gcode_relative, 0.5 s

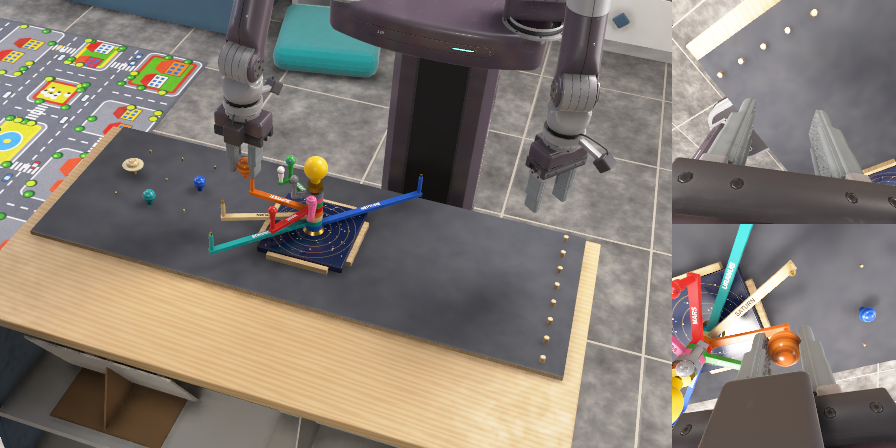R 463 -255 151, 0 0 -100, -10 -100 0, 31. L 381 289 179, 0 0 -100, 76 -66 0, 54. Base. Camera 1635 268 1156, -72 -21 -67, -32 95 5

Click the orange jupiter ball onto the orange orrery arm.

T1 G91 G1 X-21.2 Y1.7 Z-10.9 A0.0 B0.0 C0.0 S0.0
